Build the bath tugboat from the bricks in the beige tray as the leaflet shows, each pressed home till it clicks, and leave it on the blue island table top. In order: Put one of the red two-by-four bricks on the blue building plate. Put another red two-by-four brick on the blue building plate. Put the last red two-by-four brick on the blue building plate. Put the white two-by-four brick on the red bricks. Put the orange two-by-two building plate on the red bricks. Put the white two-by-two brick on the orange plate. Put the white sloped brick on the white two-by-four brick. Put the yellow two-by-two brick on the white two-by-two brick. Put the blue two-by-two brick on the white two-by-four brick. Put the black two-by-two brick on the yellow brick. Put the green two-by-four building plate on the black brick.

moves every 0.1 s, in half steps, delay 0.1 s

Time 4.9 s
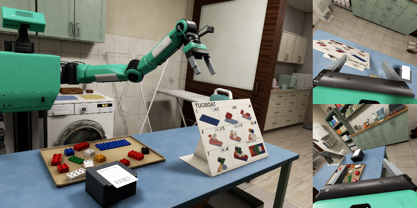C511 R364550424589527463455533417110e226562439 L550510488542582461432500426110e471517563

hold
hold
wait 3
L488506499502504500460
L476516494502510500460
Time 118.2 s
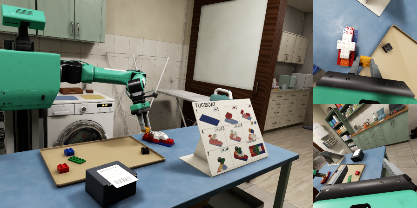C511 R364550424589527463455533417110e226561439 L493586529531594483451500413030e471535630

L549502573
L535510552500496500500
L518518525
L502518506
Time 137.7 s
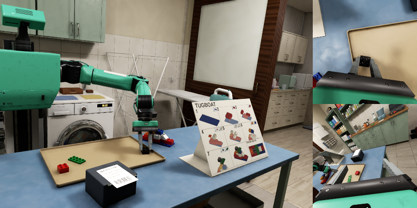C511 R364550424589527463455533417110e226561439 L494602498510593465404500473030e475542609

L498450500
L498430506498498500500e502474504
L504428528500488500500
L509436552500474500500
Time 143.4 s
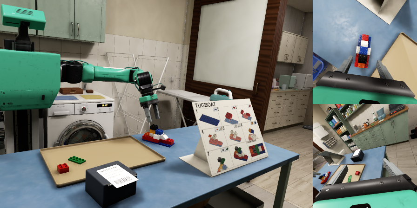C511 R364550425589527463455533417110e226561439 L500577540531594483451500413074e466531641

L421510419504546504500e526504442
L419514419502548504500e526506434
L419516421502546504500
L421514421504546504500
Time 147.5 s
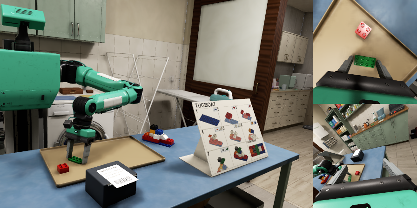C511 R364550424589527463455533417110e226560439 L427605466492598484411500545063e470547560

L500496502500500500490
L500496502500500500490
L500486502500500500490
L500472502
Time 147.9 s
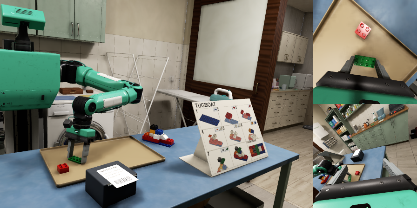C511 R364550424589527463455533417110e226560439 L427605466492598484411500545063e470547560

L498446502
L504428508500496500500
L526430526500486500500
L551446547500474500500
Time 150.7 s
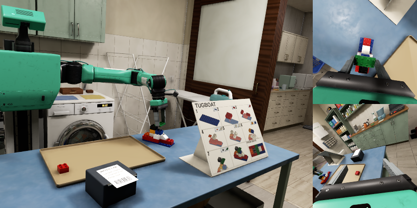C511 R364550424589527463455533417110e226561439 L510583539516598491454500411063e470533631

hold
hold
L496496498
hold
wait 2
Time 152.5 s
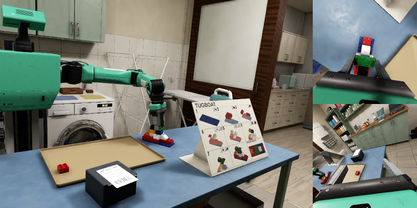C511 R364550424589527463455533417110e226561439 L510588538517598491455500411063e470534631

L498506500
L498508500
L498510500
L498512500502500500500
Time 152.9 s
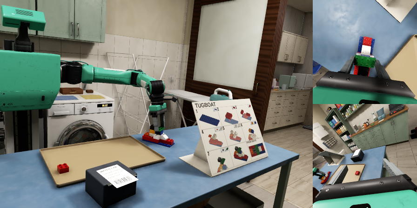C511 R364550425589527463455533417110e226561439 L510589538517598491455500411063e470534631

L498512500502500502500
hold
hold
hold
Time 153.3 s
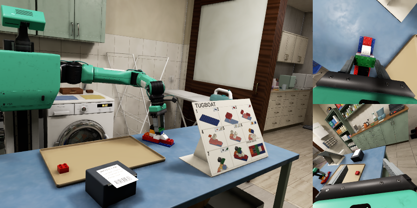C511 R364550424589527463455533417110e226561439 L510590538517598492455501411063e471534630

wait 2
L498502500
L496498500500500500511
hold
L498496500
hold
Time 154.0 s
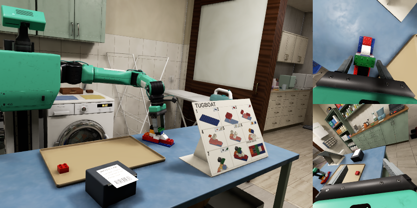C511 R364550424589527463455533417110e226561439 L510590538517598492455501411074e471534630

hold
L498488500
L498476500
L496456502e502484498
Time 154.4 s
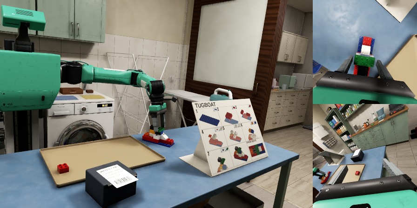C511 R364550424589527463455533417110e226561439 L510589538517598492455501411074e471534630

L490440505498498498526
L477428510495496490500
L463428516493494484500
L459434519493492484500
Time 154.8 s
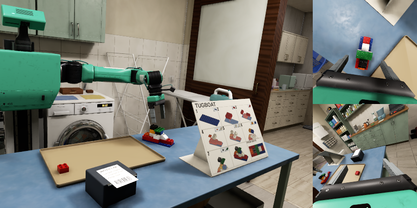C511 R364550424589527463455533417110e226561439 L506576539521597490456501410100e470531633

L461444516493492486500
L473462512495496488500
L484476507496498492500
L492488503
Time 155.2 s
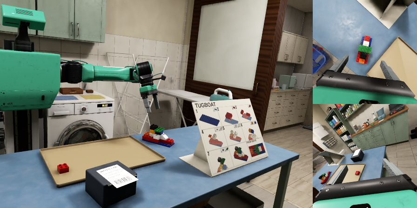C511 R364550424589527463455533417110e226561439 L500566542532594487460500408100e467529639

hold
hold
hold
hold
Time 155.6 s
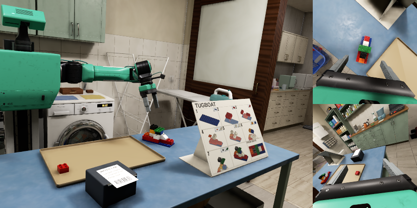C511 R364550424589527463455533417110e226561439 L499565542532594486461500408100e466529640

hold
L498498502
hold
hold
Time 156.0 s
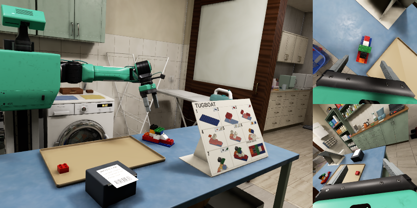C511 R364550424589527463455533417110e226561439 L499565543532594486461500408100e466529640

hold
hold
hold
hold
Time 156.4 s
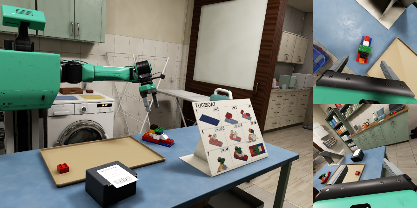C511 R364550424589527463455533417110e226561439 L499565543532594486461500408100e466529640

done
